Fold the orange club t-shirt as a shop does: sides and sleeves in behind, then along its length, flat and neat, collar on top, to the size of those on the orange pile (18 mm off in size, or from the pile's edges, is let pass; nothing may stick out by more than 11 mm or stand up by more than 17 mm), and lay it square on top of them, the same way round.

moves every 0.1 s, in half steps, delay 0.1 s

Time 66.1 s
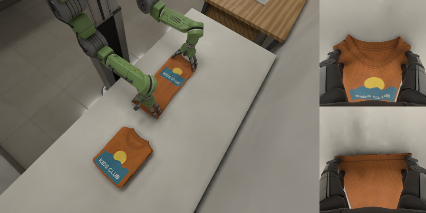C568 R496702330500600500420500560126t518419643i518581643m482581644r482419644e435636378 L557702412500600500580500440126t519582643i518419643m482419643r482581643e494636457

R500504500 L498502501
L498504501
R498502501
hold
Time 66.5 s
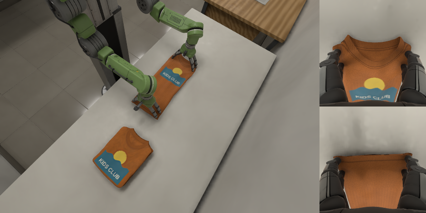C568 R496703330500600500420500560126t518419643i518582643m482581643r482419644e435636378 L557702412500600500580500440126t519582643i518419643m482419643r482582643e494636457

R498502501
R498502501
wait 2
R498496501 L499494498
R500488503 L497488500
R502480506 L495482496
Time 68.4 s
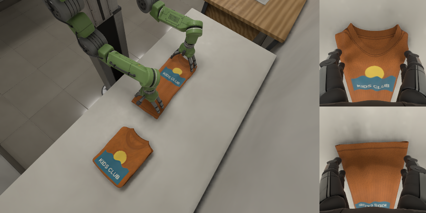C568 R499696335500600500420500560126t518424645i518575646m482574646r482425646e435635378 L553696407500600500580500439126t519576645i518425646m482426646r482574646e494635457

R501492504500510500500i500486501m500486501r500513501 L500492500500510500500i500514501m500514501r500486501
R502490509500512500500t500508500i500488500m500489500r500511499 L499490498500512500500t500492500i500512500m500512500r500488500
R503488518502514499500t500504500i500489500m500489500r500510500 L499488498498514501500i500512500m500512500r500488500
R506486525500518497500t500504500i500488500m500489500r500511500 L498488497498518501500t500496500i500512500m500512500r500488500
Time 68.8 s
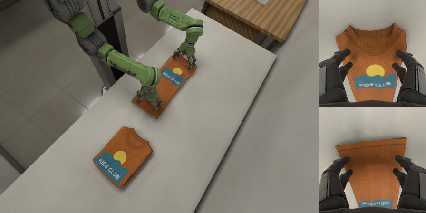C568 R500694337500600501426500567101t518439647i518556647m482557647r482443647e435635378 L553694406499600500574500433101t519561647i518444647m482444647r482556647e495634457

R511486534499520498500t500505500i500488500m500489500r500512500 L499486496500520500500t500496500i500512500m500512500r500488500
R514486545500522500500t500507500i500488500m500489500r500511500 L498486494500522500500t500493500i500512500m500512500r500488500
R517488552502522499500t500509500i500488500m500489500r500511500 L497488492500522503500t500491500i500512500m500512500r500488500
R520488560502522499500t500510500i500489500m500489500r500512500 L498488491500522503500t500489500i500511500m500511500r500489500
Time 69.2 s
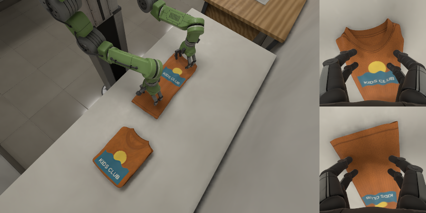C568 R503691346501600500437501578078t518448647i518542647m482543647r482456647e433635379 L553692405498600500562501422078t519553647i518459647m482459647r482541647e496634456

R522488566502522499500t500510500i500495500m500495500r500510500 L502488489498522501500t500489500i500505500m500505500r500495500
R522490569502522499500t500509500i500496500m500495500r500505500 L499490488498522501500t500490500i500504500m500504500r500496500
R523492573503522498500t500509500m500496500r500503500 L499490488500522500500t500491500
R524492575503522498500t500501500m500498500r500503500 L499490488500522500500t500498499i500505499m500505499r500495499
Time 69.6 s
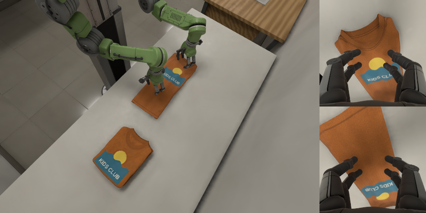C568 R508690360502600500451501587059t518460647i518535647m482536647r482465647e433636380 L553689402498600500549501413059t519539647i518465647m482465647r482535647e497633454

R525492574502522499500t500507499i500487498m500487498r500513498 L499492488498522501500t500490498i500518496m500518496r500482496
R525494574502522499500t500502500i500499500m500499500r500500499 L499494488498522501500t500496500i500500501m500499500r500501500
R525494574502522499500t500502500i500499500m500499500r500500499 L499496488498522501500t500490499i500508499m500508499r500492499
R524494572503522498500t500502500i500505500m500505500r500494500 L499494488498522501500t500501501i500491502m500491502r500509502
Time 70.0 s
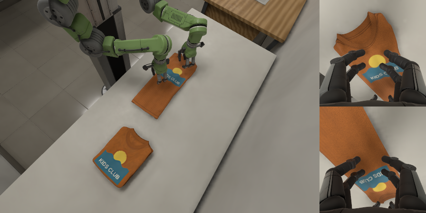C568 R514688376503600500466501594051t518464647i518531646m482531647r482469646e436636379 L553688400497600500534501406043t519532646i518472646m482472646r482528646e499632452

R521496567503522498500i500503500m500503500r500497501 L499496488498522501500
R518498564502522499500 L497498490500522500500i500493501
R518498557502522499500 L497498490500522500500m500497500r500503500
R516498548503522498500 L498498491498522501500
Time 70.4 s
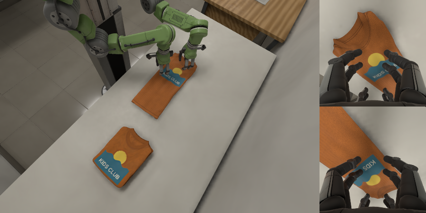C568 R519688389504600500481501598051t518466646i518533646m482534647r482466647e440636380 L553688397496600500518501402051t519534647i518467647m482466647r482534647e500631451

R512498539503520498500 L498498494498520501500
R509500528502518499500 L499498496498518501500
R504500519502516499500 L499500498500516500500
R501500512502514499500 L499500498500514500500
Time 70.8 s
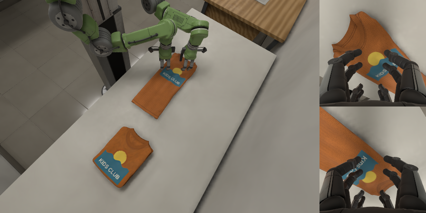C568 R521688396505600500495500600051t518466646i518533646m482534647r482466647e443637381 L553688396495600500504500400051t519534647i518467647m482466647r482534647e501631450

R501500504500510500500 L497500500500510500500
R500500503500508500500 L497500500500506500500
L498500501500504500500
hold
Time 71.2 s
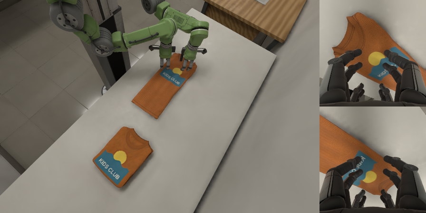C568 R521688397505600500502500600051t518466646i518533646m482534647r482466647e443637382 L553688396495600500499500400051t519534647i518467647m482466647r482534647e501631450

hold
hold
B500501497
B500505488
B499511475
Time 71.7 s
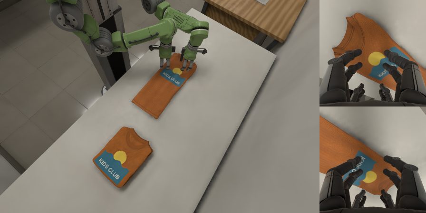C568 R521688396505600500503500600051t518466646i518533646m482534647r482466647e443637382 L553688395495600500497500400051t519534647i518467647m482466647r482534647e502631450

B499517461
B498522449
B498526439
B499529432
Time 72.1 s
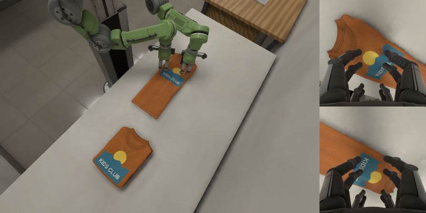C568 R520688393505600499517500599051t518466646i518533646m482534647r482466647e441637390 L552688388495600501483500401051t519534647i518467647m482466647r482534647e509631449

B499531426
B499532423
B499533423
B499532425
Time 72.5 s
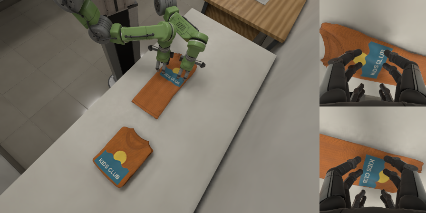C568 R519688389505600498538500592051t518466646i518533646m482534647r482466647e441637403 L548688376495600502462500408051t519534647i518467647m482466647r482534647e520631445

B499529430
B499526437
B499523447
B499518458
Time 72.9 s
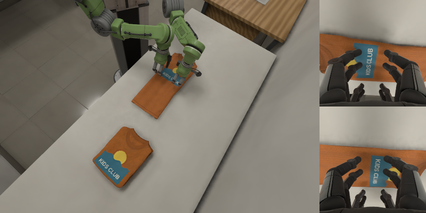C568 R516688385504600497555500584051t518466646i518533646m482534647r482466647e442637414 L543688368496600503445500417051t519534647i518466647m482466647r482534647e528631441

B499512471
B499506484
hold
R496498501
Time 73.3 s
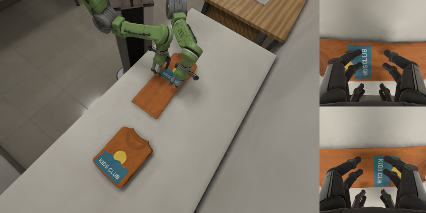C568 R515688384504600497560500580051t518466646i518533646m482534647r482466647e443637418 L541688365496600503440500420051t519534647i518467647m482466647r482534647e530631439

hold
hold
hold
R499506502 L500506500
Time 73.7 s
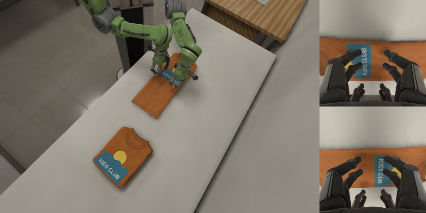C568 R515688384504600497560500580051t518466646i518533646m482534647r482466647e443637417 L540688365496600503440500420051t519534647i518466647m482466647r482534647e530631439

R498512499 L498512499
R496518499 L499518497
R496524499 L497522497
R496526499 L497526497
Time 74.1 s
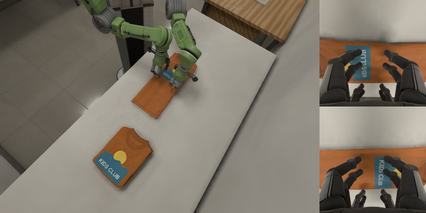C568 R515692384504600497560500580051t518466646i518533646m482534647r482466647e443637418 L541692364496600503440500420051t519534647i518466647m482466647r482534647e530632438

R497526497 L499524497
R498524499 L501522498
R498522499 L500522500
R497520501 L498522499
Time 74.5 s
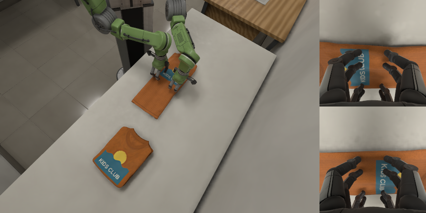C568 R515697383504600497559500580051t518466646i518533646m482534647r482466647e442638418 L541697364496600503440500420051t519534647i518466647m482466647r482534647e530633438

R496520501 L498518499
R497514501 L497514501
R500508500 L497510501
R500504500
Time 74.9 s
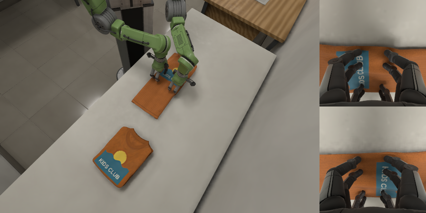C568 R514701383504600497559500580051t518466646i518534646m482534647r482466647e442638418 L540701363496600503440500420051t519534647i518466647m482466647r482534647e530633438

R497502501
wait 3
Ri500501501
hold
L497500501
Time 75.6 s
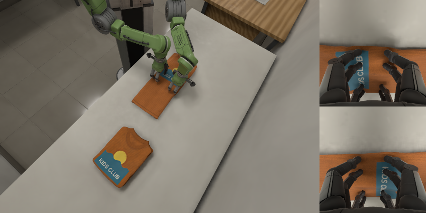C568 R514701383504600497560500580052t518466646i518534647m482534647r482466647e442638418 L540701363496600503440500420051t519534647i518466647m482466647r482534647e530633438

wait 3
Ri500500499
R499502502 L499504502
R499504502 L497506501i500499499
R500504500 L497508501
R500504500
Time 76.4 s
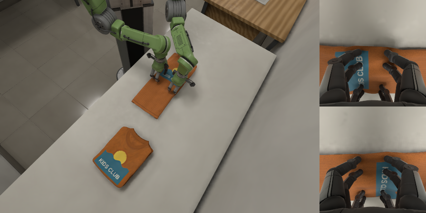C568 R514701383504600497560500580051t518466646i518534646m482534647r482466647e442638418 L540702363496600503440500420052t519534647i518466646m482466647r482534647e530633437

L499506502t500501500
R497504501
Ri500501501
Li500501501
R500506500t500499501
L499508504m500501500
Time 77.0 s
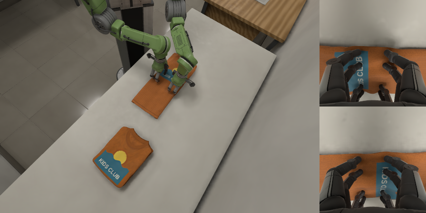C568 R514702383504600497560500580051t518466646i518534646m482534647r482466647e442638418 L540702363496600503440500420052t518533646i518465646m482466646r482534646e530633437

Ri500502501 Li500501501
Rr500499499 L499506502t500502500
hold
Lt500502500i500501501
Lt500501501
Rr500500501
Rt500505500i500496500m500495500r500504501 Lt500496500i500505500m500505500r500496500
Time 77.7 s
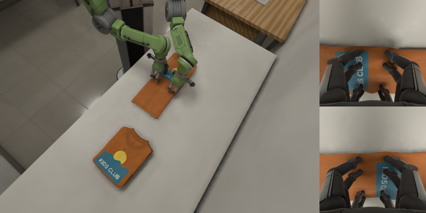C568 R515702383504600497560500580051t518466647i518533647m482534647r482466646e443638418 L540702363497600503440500420053t518534647i518466647m482466646r482534646e530633437

Ri500495500 Lt500495500r500495500
R497504501t500505500m500495500r500505500 Lt500495500i500505500m500505500
Rt500505500i500495500m500495500r500505500 Lt500495500i500505500m500505500r500495500
R497506501t500505500i500495500m500495500r500505500 L499506504t500495500m500505500r500495500
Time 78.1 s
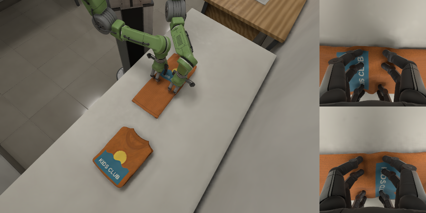C568 R514702383504600497560500580042t518471647i518529646m482529647r482470647e442638418 L540702363496600503440500420043t518529647i518470646m482471647r482529646e530634437

Rt500505500i500495500m500495500r500505500 Lt500495500i500504500m500505500r500495500
Rt500505500i500495500m500495500r500505500 Lt500495500i500504500m500505500r500495500
Rt500505500i500496500m500495500r500505500 Lt500495500i500504500m500505500r500495500
Rt500505500i500496500m500495500r500505500 Lt500495500i500504501m500505500r500495500
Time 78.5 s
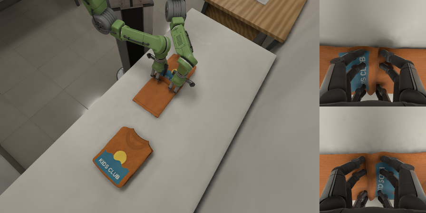C568 R514702383504600497560500580031t518477647i518525646m482523647r482476647e442638418 L540702363496600503440500420033t518523647i518474646m482476647r482523646e530634437

Rt500505500i500496500m500495500r500505500 Lt500495500i500504501m500505500r500495500
Rt500505500i500496500m500495500r500505500 Lt500495500i500504501m500505500r500495500
Rt500505500i500496501m500495500r500505500 Lt500495500i500504500m500505500r500495500
Rt500505500i500496501m500494500r500505500 Lt500495500i500505500m500505500r500495500
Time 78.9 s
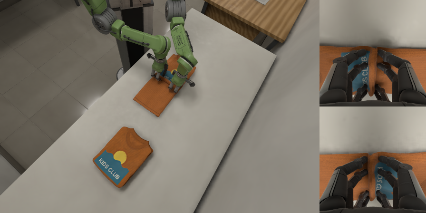C568 R514702383504600497560500580022t518483646i518521646m482518647r482481647e442638418 L540702363496600503440500420023t518517647i518478646m482481647r482518646e530634437

Rt500504500i500496500m500494500r500505500 Lt500495500m500505500r500495500
Rt500504500i500495500m500494500r500506500 Lt500495500i500504500m500506500r500495500
Rt500504500i500495500m500494499r500506499 Lt500495500i500504500m500506499r500495500
Rt500504500i500495500m500493499r500506499 Lt500495500i500504500m500506499r500495500
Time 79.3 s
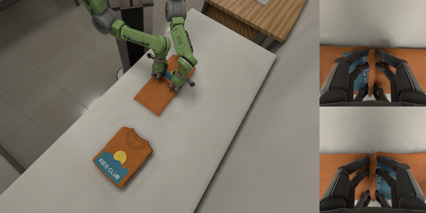C568 R514702383504600497560500580013t518488646i518517647m482513647r482486647e442638418 L540702363496600503440500420013t518511647i518482646m482485647r482513647e530633437

Rt500504500i500495500m500494499r500506499 Lt500495500i500504500m500507499r500495500
Rt500505500i500494500m500494500r500505500 Lt500495500i500504501r500494500
R497508501t500505500i500499500m500493500r500506500 Lt500495499i500504500m500507499r500494499
Rt500501500m500492499 Lt500494500i500505500m500502499r500493499
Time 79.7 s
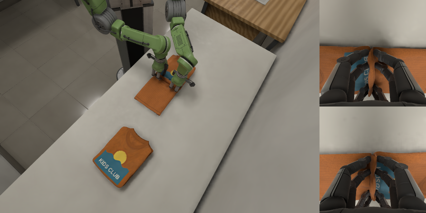C568 R515701383504600497560500580009t518491647i518516648m482511648r482488648e442638418 L540701363496600503440500420006t518507647i518485647m482487648r482511648e530633437

R497508501t500503499i500496498m500494497r500504498 Lt500494500i500506500r500498499
R497506501t500513494i500481492m500480490r500519491 Lt500498499i500502499m500505498r500496498
Rt500522488i500468484m500467480r500532481 L501508504t500488493i500518492m500521491r500481491
Rt500527484i500462477m500460472r500539474 Lt500478487i500532483m500534482r500468482
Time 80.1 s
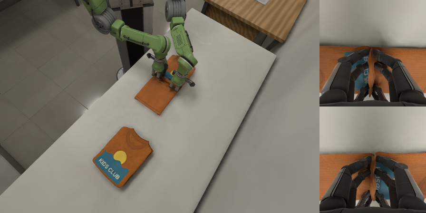C568 R514702383504600497560500580003t518493646i518512646m482509648r482490647e442638418 L540701363496600503440500420004t519505647i518486647m482487647r482508647e530634437

R499506502 Lt500472482i500539476m500541474r500461474
hold
R497506501
hold
hold
L499508504
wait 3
R497508501
hold
R497506501
hold
hold
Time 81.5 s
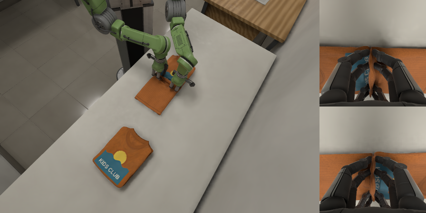C568 R514702383504600497560500580002t518493646i518512646m482509647r482490647e442638418 L540702363496600503440500420002t519504647i518486646m482489647r482508646e530634437

hold
hold
hold
L501506504
hold
L499508504
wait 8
R497504501 L501504504
R497500501 L501500504
R497496501 L499496502
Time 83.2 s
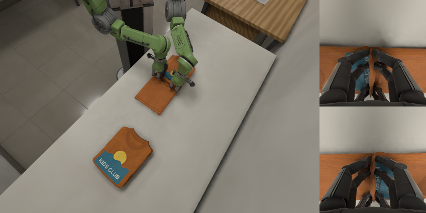C568 R514701383504600497559500580002t518493646i518512646m482509647r482490647e442638418 L540701363496600503440500420002t519504647i518486646m482489647r482508646e530633437

R499490502 L499492502
R499486502 L499486502
R499482502 L499480502
R499478502 L499476502
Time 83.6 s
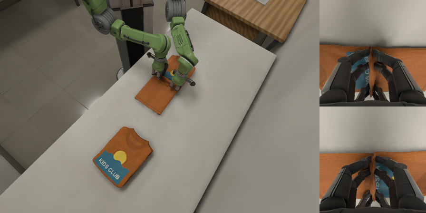C568 R514699383504600497560500580002t518493646i518512646m482509647r482490647e442638418 L540699363496600503440500420002t519504647i518486646m482489647r482507646e530633438

R499474502 L499476502
R497472501 L500474500
R498470499 L498470499
R500468500 L497468501
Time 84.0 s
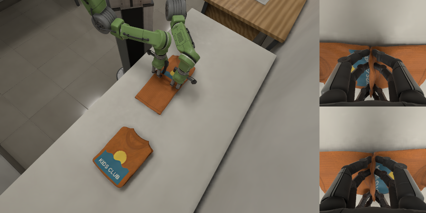C568 R514693383504600497559500580002t518493646i518512646m482509647r482490647e442637418 L540693363496600503440500420002t519504647i518486646m482489647r482507646e530632438

R499470502 L498468499
R497468501 L500468500
R497468501 L500468500502500501500
R498468499 L500468500
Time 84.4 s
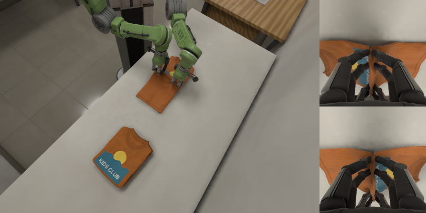C568 R514686383504600497560500580002t518493646i518512646m482509647r482490647e443636417 L540686363496600503440500420002t519504647i518486646m482489647r482507646e530630437

R500470500 L498468499
R500468500 L498468499
R498468499 L497468501
R497468501 L497468501
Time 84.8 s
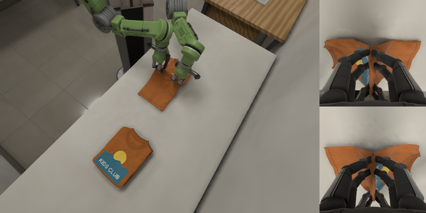C568 R514680382504600497560500580002t518493646i518512646m482509647r482490647e444635417 L540680363496600503440500420002t519504647i518486646m482489647r482507646e530628436

R497468501 L500468500
R498468499 L500468500
R498468499 L498468499
R498468499499502502500 L498468499
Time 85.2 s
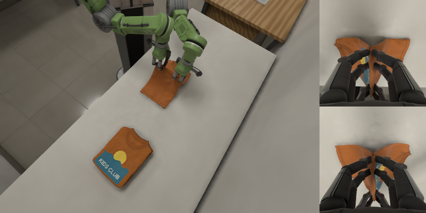C568 R514673382504600497560500580002t518493646i518512646m482509647r482490647e445633416 L540673362496600503440500420002t519504647i518486646m482489647r482507646e531626435

R498468499 L499468497
R500468500500500500500 L501468498
R500468500 L500468500
R498468499 L498466499
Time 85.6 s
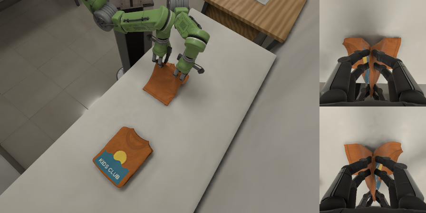C568 R514666382504600497560500580002t518493646i518512646m482509647r482490647e447631415 L540666362496600503440500420002t519504647i518486646m482489647r482507646e531622434

R496468499 L498466499
R498468499e503492497 L498466499e502470494
R498468499 L499468497
R498466499 L499468497
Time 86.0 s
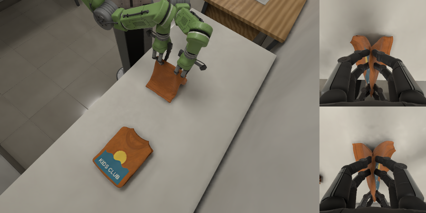C568 R514659381504600497560500580002t518493646i518512646m482509647r482490647e448628415 L540660361496600504440500420002t519504647i518486646m482489647r482507646e531617433

R498468499 L499468497
R498468499 L498466499
R496468499 L498466499
R496468499 L499468497
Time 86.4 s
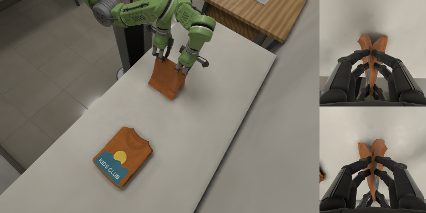C568 R514653381504600497560500580002t518493646i518512646m482509647r482490647e449622414 L540653361496600503440500420002t519504647i518486646m482489647r482507646e531613431

R498468499 L499468497
R498470499 L498470499
R498474499 L500472500
R498476499 L500476500
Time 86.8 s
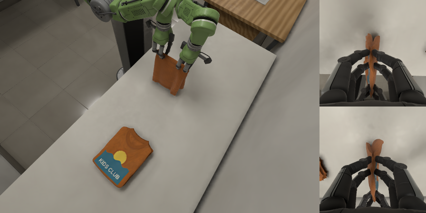C568 R514647380504600497560500580002t518493646i518512646m482509647r482490647e449616414 L540647360496600503440500420002t519504647i518486646m482489647r482507646e531608430

R498478499 L500478500
R498482499 L498482499
R498486499 L498484499
R497488501 L500488500
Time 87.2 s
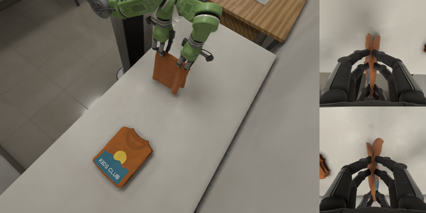C568 R514643379504600497560500580002t518493646i518512646m482509647r482490647e449612414 L540643360496600503440500420002t519504647i518486646m482489647r482507646e531605430

R497490501 L500492500
L500494500
hold
Re490482505
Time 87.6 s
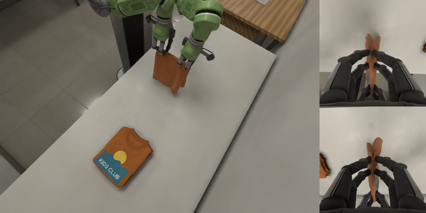C568 R514642379504600497560500580002t518493646i518512646m482509647r482490647e449611414 L540642359496600504440500420002t519504647i518486646m482489647r482507646e531604429

Re490482505
hold
hold
hold
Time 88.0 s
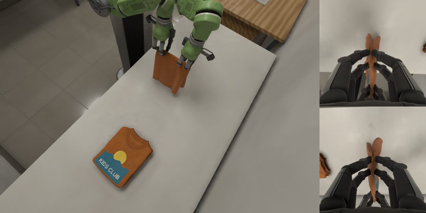C568 R514642379504600497560500580002t518493646i518512646m482509647r482490647e449611414 L540642359496600504440500420002t519504647i518486646m482489647r482507646e531604429

hold
hold
hold
hold
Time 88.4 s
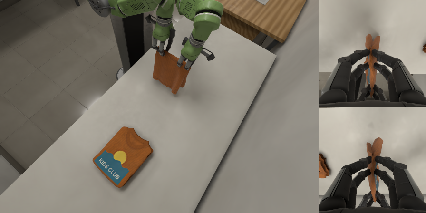C568 R514642379504600497560500580002t518493646i518512646m482509647r482490647e449611414 L540642359496600504440500420002t519504647i518486646m482489647r482507646e531604429

hold
hold
hold
hold
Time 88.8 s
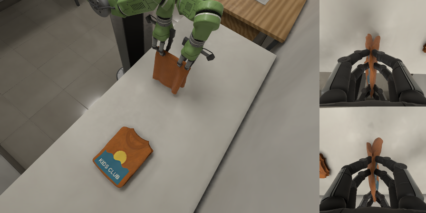C568 R514642379504600497560500580002t518493646i518512646m482509647r482490647e449611414 L540642359496600504440500420002t519504647i518486646m482489647r482507646e531604429

hold
R497498503497500497500 L497498501
R497496503495500494500 L497496501
R497496503492500491500e485512508
R497496503491500489500 L497494503
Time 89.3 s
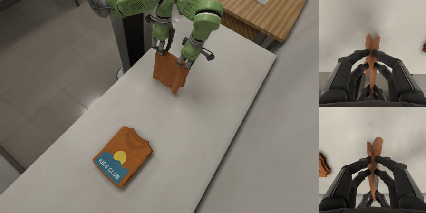C568 R514641379507600495560500580002t518493646i518512646m482509647r482490647e447613415 L540641359496600503440500420002t519504647i518486646m482489647r482507646e531604429

R497496503491500487500
R497494503490500486500e477518512 L497494501
R497494503490500486500 L499494502
R497496503490500486500 L499494502
